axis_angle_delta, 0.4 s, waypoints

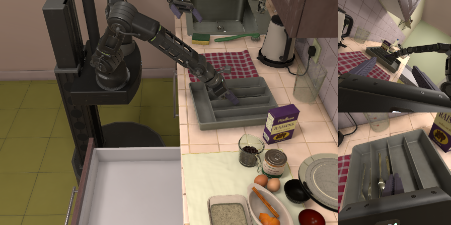R 602 -320 945, 64 7 -76, 11 -99 0, 3. L 423 112 1112, 33 -94 -7, -88 -33 35, 110. Camera 336 -1496 1946, -1 74 -67, 100 0 -2

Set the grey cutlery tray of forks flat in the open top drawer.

right position: -1.4 -0.2 4.7; rotation: -0.45 -0.66 -0.60 0.1; gripper: 0.0
left position: 0.0 0.0 0.0; rotation: 0.17 -0.99 -0.03 0.1
